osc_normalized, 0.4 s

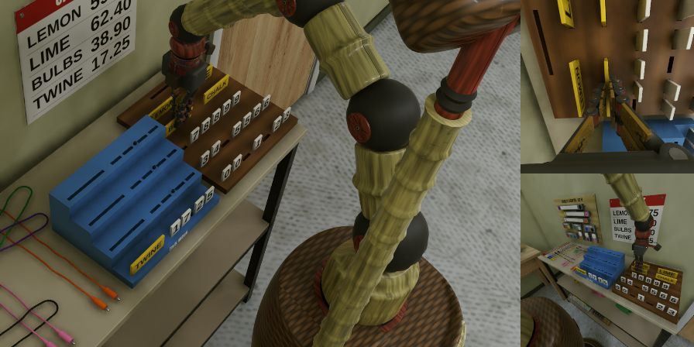R 649 -53 53, 0 0 -100, -97 -22 0, 5. Camera -227 766 1302, 39 -52 -76, -66 -73 17

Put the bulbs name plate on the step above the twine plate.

[-0.090, 0.052, 0.442, 0.000, 0.000, 0.000, 1.00]
